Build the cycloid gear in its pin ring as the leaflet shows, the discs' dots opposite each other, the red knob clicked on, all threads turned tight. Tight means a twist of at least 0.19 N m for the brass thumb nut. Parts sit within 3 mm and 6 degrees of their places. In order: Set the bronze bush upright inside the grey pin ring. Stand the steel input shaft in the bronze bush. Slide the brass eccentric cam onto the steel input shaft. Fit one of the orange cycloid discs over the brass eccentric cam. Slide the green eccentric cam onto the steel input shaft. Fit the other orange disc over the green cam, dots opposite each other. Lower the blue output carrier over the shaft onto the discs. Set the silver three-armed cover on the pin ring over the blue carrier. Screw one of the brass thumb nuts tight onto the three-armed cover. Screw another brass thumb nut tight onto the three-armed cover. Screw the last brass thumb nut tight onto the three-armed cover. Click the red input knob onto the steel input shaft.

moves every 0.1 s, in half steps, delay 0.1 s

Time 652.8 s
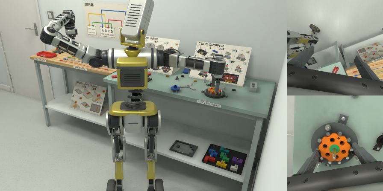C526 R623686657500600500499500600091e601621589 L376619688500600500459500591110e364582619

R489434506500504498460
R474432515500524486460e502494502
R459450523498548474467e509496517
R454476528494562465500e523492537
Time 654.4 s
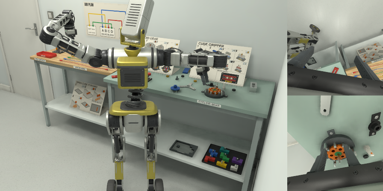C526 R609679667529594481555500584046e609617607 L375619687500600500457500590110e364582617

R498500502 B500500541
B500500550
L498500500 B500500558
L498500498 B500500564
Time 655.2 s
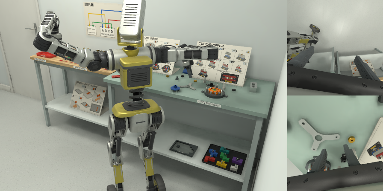C526 R587679704533594491526500597046e606617648 L359619649500600500431500572110e370582580

B500500583
R498500500 B500500584
B500500583
B500500580
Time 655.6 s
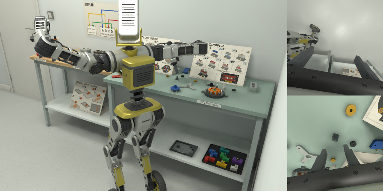C526 R563679727534594499501500600046e594617677 L355619618500600500415500553110e382582553

B500500577
B500500573
B500500568
R502500502 B500500562
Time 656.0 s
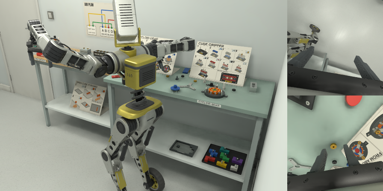C526 R535679742534594507478500598046e578617701 L358619588500600500405500532110e400582532

B500500556
B500500548
B500500539
R502500500 L500500502 B500500530
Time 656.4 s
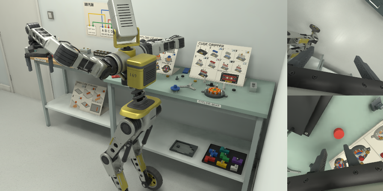C526 R513679749532594513462500593046e562617716 L365619568500600500401500516110e415582519

B500500521
B500500511
R502500500 L498500502 B503500503
B514500500
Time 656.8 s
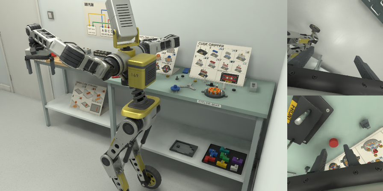C526 R505679751531594515456500590046e556617721 L368619560500600500400500509110e422582515

B528500500
B542500500
B553500500
R498500500 B559500501
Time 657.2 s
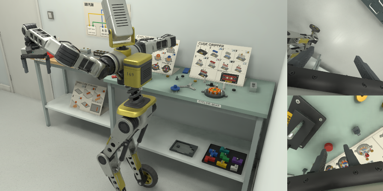C526 R496679756531594515456500590046e547617725 L359619565499600500400499509110e413582520

B560500501
B557500501
B551500501
B540500501
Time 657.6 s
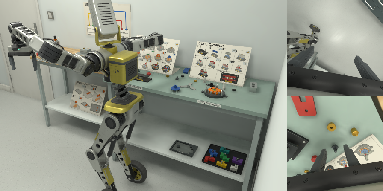C526 R474679769531594515456500590046e525617738 L337619578500600500400500509110e391582533

B526500500
B511500499
B502500496
B498500490
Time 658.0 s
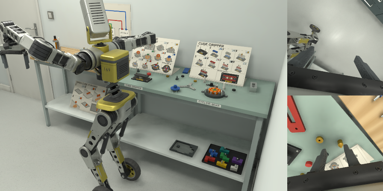C526 R463679775531594515456500590046e514617744 L326619584500600500400500509110e380582539

B499500482
B500500474
B501500466
R502500500 B501500458
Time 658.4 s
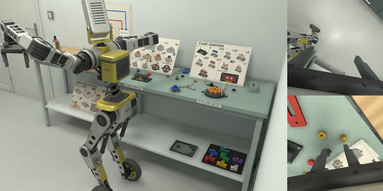C526 R470678773531594514460500592046e519617740 L324619589500600500401500514110e376582542

L500500502 B501500451
B500500444
L498500502 B500500439
L500500500500502500500 B500500433
